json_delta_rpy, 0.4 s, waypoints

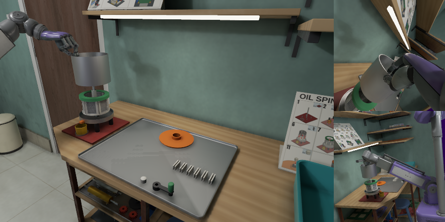R 645 -8 352, 27 -36 -89, 55 -70 45, 0, tips 20 45 120, 22 59 121, 5 55 119, -8 32 78, -18 33 70. Base. Camera 138 -869 484, 76 52 -39, 58 -81 3

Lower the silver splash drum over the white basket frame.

{"arm": {"position": {"x": -0.4, "y": 3.1, "z": -34.2}, "rotation": {"roll": 0.1, "pitch": 0.0, "yaw": -0.3}, "thumb": {"thumb_x": 2.6, "thumb_y": 29.5, "thumb_z": -18.9}, "index": {"index_x": -1.8, "index_y": -17.5, "index_z": -7.1}, "middle": {"middle_x": -0.3, "middle_y": -13.1, "middle_z": -8.2}, "ring": {"ring_x": 0.0, "ring_y": -0.2, "ring_z": -0.8}, "little": {"little_x": 0.3, "little_y": 0.3, "little_z": 0.3}}, "base": {"forward": 0.0, "left": -0.1, "turn_left": 0.0}}
